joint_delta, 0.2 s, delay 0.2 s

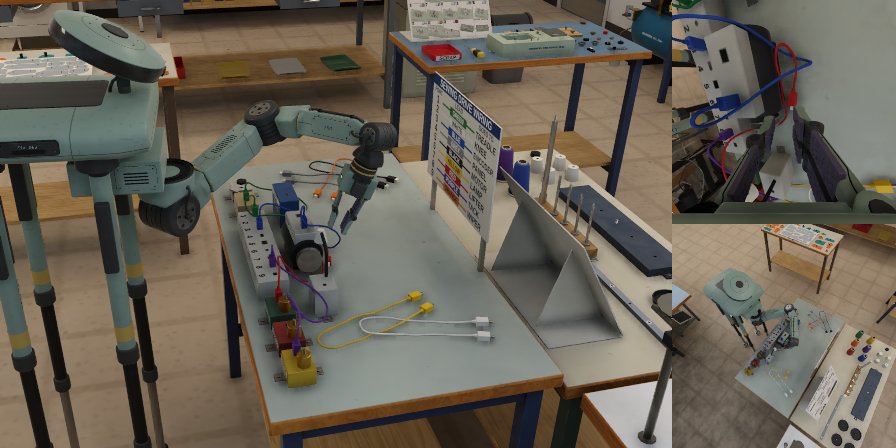R joints -49 109 80 97 -126 -111 39, 636 -17 128, -36 3 -93, 93 -6 -36, 23. Torso joints 582. Base. Camera 375 -1684 1060, 13 86 -49, 99 -14 1

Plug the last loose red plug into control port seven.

R493476551536535558507500 B500500500
